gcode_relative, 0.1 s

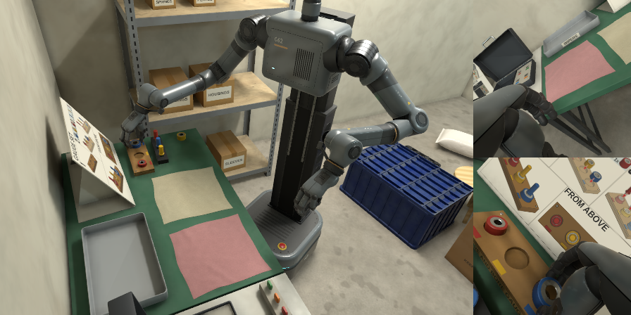R 531 -481 36, 0 1 -100, 99 -14 0, 38, tips 17 20 123, 26 75 125, 6 75 124, -14 43 56. L 449 310 130, 1 0 -100, -98 21 -1, 56, tips 17 -11 124, 27 -82 125, 6 -83 125, -13 -40 67. Base. Camera 1216 589 915, -63 -47 -62, -63 77 5

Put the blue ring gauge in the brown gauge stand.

T1 G91 G1 X0.0 Y0.0 Z0.5 A0.0 B0.0 C0.0 S39.1
T1 M100 (thumb) -0.5 -3.7 0.6
T1 M100 (index) 0.0 2.1 0.6
T1 M100 (middle) 0.0 2.2 0.6
T2 G91 G1 X0.0 Y0.0 Z0.0 A0.0 B0.0 C0.0 S55.7
